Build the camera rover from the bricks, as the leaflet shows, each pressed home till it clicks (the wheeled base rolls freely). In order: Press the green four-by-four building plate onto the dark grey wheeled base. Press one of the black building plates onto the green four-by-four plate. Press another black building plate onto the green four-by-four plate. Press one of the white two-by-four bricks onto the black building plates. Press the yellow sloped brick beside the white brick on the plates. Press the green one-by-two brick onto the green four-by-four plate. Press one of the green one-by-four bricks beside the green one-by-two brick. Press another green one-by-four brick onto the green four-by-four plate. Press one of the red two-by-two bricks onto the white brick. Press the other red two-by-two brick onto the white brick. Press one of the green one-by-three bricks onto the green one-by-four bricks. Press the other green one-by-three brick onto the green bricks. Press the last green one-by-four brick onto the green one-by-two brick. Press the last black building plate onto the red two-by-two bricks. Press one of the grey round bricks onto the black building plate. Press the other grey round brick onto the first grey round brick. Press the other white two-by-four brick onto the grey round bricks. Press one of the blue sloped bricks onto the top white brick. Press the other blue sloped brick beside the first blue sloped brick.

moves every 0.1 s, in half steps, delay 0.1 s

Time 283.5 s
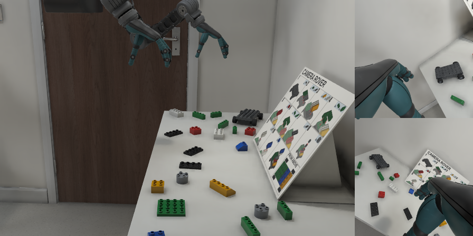C517 R479542552500600500600500496096t515488623i521606624m504606625r487607622e402427521 L537549649500600500400500505096t515512623i521394624m504394625r487393622e459535716

hold
R500506500 L500506500
R500520500e499520498 L500520500e500518500
R500536500e500536500 L500538500e500536500
R500548500e500548500 L498548501e500546500
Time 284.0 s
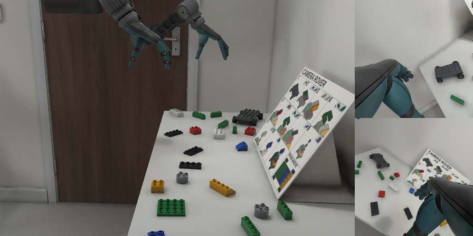C517 R479545552501600500600499496096t515488623i521606624m504606625r487607622e402429521 L537552649500600500400500505096t515512623i521394624m504394625r487393622e459537716

R500548500e501548497 L500548500e498546501
R500542500e500542500 L500542500e500544500
R500528500e498526507 L500528500e504536499
hold
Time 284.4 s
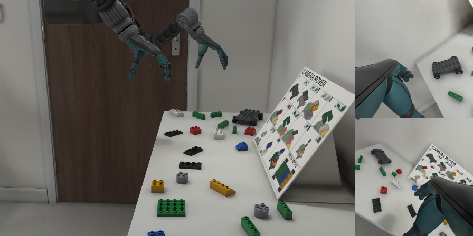C517 R479554552500600500600500496096t515488623i521606624m504606625r487607622e402439521 L537561649500600500400500505096t515512623i521394624m504394625r487393622e459546716

hold
hold
hold
hold
B502500501
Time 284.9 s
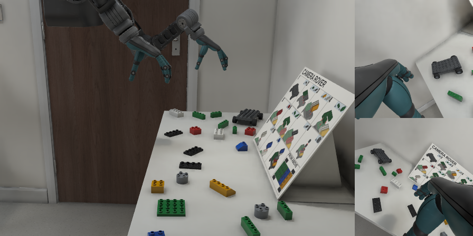C517 R479555552501600500600499496096t515488623i521606624m504606625r487607622e402440522 L537562649500600500400500505096t515512623i521394624m504394625r487393622e459548716

B512500505
B527500510
B543500516
B553499520
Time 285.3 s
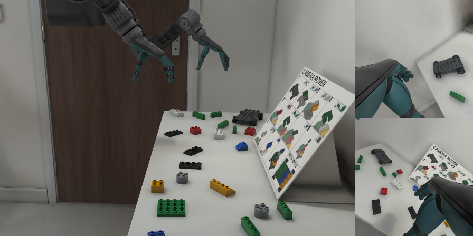C517 R484555553500600500600500498096t515488623i521606624m504606625r487607622e409440521 L540562651499600500400499504096t515512623i521394624m504394625r487393622e463548717

B558498522
B556498522
B550498520
B538497515
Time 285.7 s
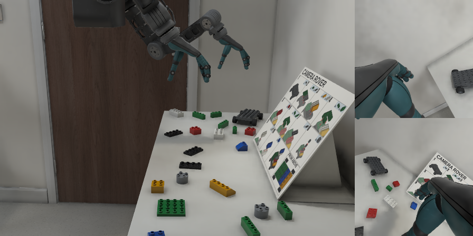C517 R514555557501600500600499504096t515488623i521606624m504606625r487607622e440440521 L565562658500600500400500497096t515512623i521394624m504394625r487393622e482548719

B523498509
hold
hold
hold
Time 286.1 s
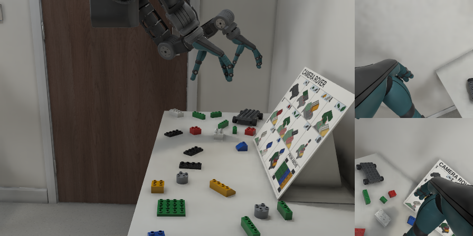C517 R529555559501600500600499507096t515488623i521606624m504606625r487607622e456440521 L577561662500600500400500494096t515512623i521394624m504394625r487393622e491548720

hold
hold
hold
hold
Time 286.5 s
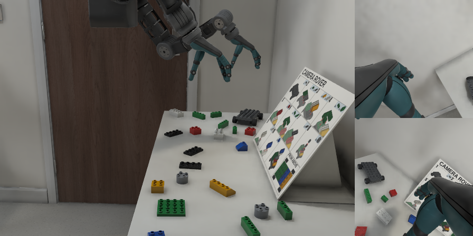C517 R528555559501600500600499507096t515488623i521606624m504606625r487607622e455440521 L575562662500600500400500495096t515512623i521394624m504394625r487393622e491548720

hold
hold
L498502501
L494504502498500501500
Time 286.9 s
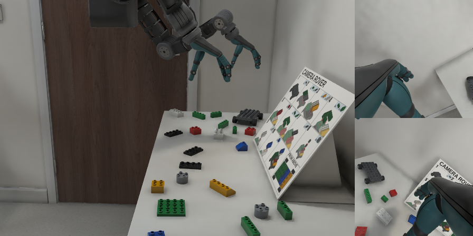C517 R528555559501600500600499507096t515488623i521606624m504606625r487607622e455440521 L575562662500600500400500494096t515512623i521394624m504394625r487393622e491548720

L488510507496502501500e482512503
L482516513494502502500e468520501
L475522518493504503500e456526504
L468526523491504504500e446530505
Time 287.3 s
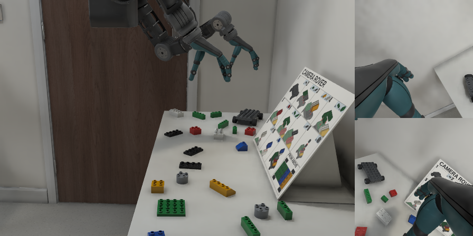C517 R528555559501600500600499507096t515488623i521606624m504606625r487607622e455440521 L573564663499600498400499495096t515512623i521394624m504394625r487393622e487551721

L463530531491502504500e436532507
L455534540490502502500e424534509
L451534551490502502500e414532509
L445534559492500501500e407528507
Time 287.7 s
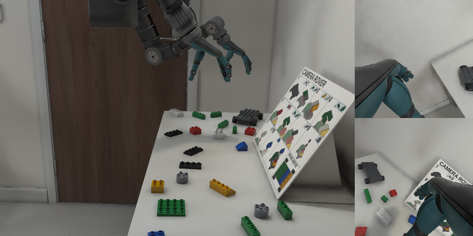C517 R528555559501600500600499507096t515488623i521606624m504606625r487607622e455440521 L565570669497600491400497498096t515512623i521394624m504394625r487393622e474557722

L443534564496498500500e403522509
L437534571e399518510
L435530576502496499500e397510509
L433526578504496499500e397502509
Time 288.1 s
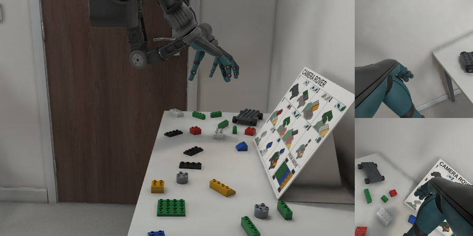C517 R528555559500600500600500507096t515488623i521606624m504606625r487607622e455440521 L553577682497599486400497498096t515512623i521394624m504394625r487393622e454562724

L431520579506496498500e399496510
L433516577508498499500e405490508
L436510573510498498500e413486507
L441506565510498498500e424482507
